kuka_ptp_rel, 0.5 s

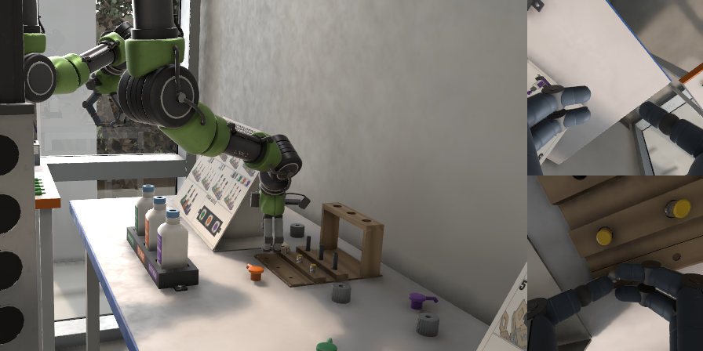R joints -3 -2 75 39 -52 110, 464 -143 23, 0 0 -100, -59 -81 0, 2, tips 0 -11 129, 12 10 131, -12 7 130. L joints 18 -7 118 -42 -107 -102, 368 385 242, 0 0 -100, -34 94 0, 45, tips 0 32 130, 12 -31 131, -12 -31 131. Torso joints 817. Base. Camera -479 -1051 464, 69 69 -20, 71 -70 5

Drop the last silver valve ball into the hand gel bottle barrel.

R: PTP_REL {A1 -6.88, A2 -11.31, A3 18.93, A4 -2.84, A5 -5.04, A6 6.76}
R: GRIP(0.0)
L: PTP_REL {A1 -0.05, A2 0.14, A3 -0.20, A4 -0.02, A5 -0.02, A6 0.04}
L: GRIP(45.2)
